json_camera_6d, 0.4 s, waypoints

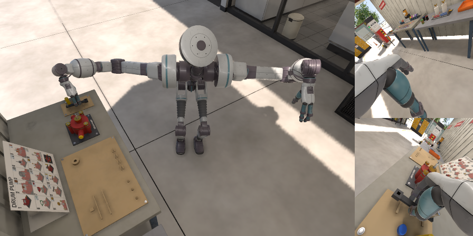R -736 -116 1667, 1 68 73, 50 63 -60, 14, tips 22 40 153, 33 76 154, 9 74 155. L 708 -45 1326, 0 66 75, -2 -75 66, 119, tips 21 14 152, 30 -130 154, 6 -130 154. Base. Camera 1230, 0 -66 -75
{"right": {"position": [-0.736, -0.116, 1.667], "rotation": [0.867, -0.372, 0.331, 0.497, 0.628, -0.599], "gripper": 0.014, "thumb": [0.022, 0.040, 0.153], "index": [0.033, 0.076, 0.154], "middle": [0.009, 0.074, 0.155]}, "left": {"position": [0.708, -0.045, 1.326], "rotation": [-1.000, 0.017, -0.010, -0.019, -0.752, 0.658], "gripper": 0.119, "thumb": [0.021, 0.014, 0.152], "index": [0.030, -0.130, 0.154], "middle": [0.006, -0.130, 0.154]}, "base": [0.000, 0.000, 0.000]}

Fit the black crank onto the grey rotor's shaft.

{"right": {"position": [-0.722, -0.113, 1.599], "rotation": [0.999, -0.036, 0.030, 0.047, 0.724, -0.688], "gripper": 0.000, "thumb": [0.025, 0.069, 0.142], "index": [0.031, 0.063, 0.150], "middle": [0.008, 0.059, 0.148]}, "left": {"position": [0.708, -0.046, 1.326], "rotation": [-1.000, 0.017, -0.010, -0.019, -0.752, 0.658], "gripper": 0.119, "thumb": [0.021, 0.014, 0.152], "index": [0.030, -0.130, 0.154], "middle": [0.006, -0.130, 0.154]}, "base": [0.000, 0.000, 0.000]}
